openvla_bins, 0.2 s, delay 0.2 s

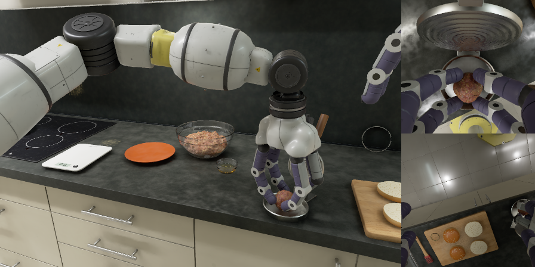R 391 -55 448, 2 94 34, -79 -19 58, 202, tips 29 -117 235, 29 116 235, -29 116 235, -29 -116 235. L 229 166 810, 10 91 40, 66 25 -71, 16, tips 30 20 234, 29 -22 235, -29 -22 235, -29 21 234. Camera 487, -2 -94 -34

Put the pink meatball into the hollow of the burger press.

128 128 128 128 128 128 255 128 128 128 128 128 128 128 128 128 128 128 128 128 128 128 128 128 128 17 128 128 128 128 128 128 128 128 128 128 128 128
